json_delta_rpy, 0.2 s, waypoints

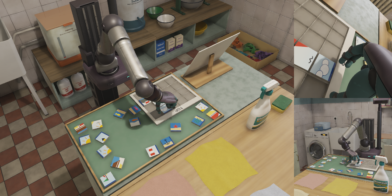R 576 55 68, 0 2 -100, 5 100 2, 58, tips 14 10 125, 24 83 126, 7 83 126, -10 40 65, -21 40 58. Base. Camera 1216 -446 950, -60 37 -70, 57 82 -5

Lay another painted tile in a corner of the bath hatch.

{"arm": {"position": {"x": 106.8, "y": -74.1, "z": -10.0}, "rotation": {"roll": 0.0, "pitch": 0.0, "yaw": -5.0}, "thumb": {"thumb_x": -0.5, "thumb_y": -0.5, "thumb_z": 0.1}, "middle": {"middle_x": 0.0, "middle_y": -0.2, "middle_z": 0.1}, "ring": {"ring_x": 0.0, "ring_y": 0.0, "ring_z": 0.5}, "little": {"little_x": -0.1, "little_y": 0.0, "little_z": 0.9}}, "base": {"forward": -0.5, "left": -0.3, "turn_left": 0.0}}
